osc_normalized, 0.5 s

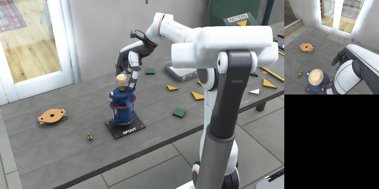R 604 45 207, -25 40 -88, 97 12 -23, 51, tips 21 16 177, 21 113 177, 9 62 105, -14 57 94, -30 55 84. Base. Camera -329 465 944, 69 -37 -62, -48 -88 0

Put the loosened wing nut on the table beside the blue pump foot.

[-0.179, -0.065, 0.108, 0.025, -0.258, -0.020, 0.41, 0.008, 0.027, -0.008, 0.006, -0.036, -0.068, 0.000, 0.000, 0.006, -0.002, 0.000, 0.003, -0.003, 0.001, 0.003, 0.000, 0.000, 0.000]
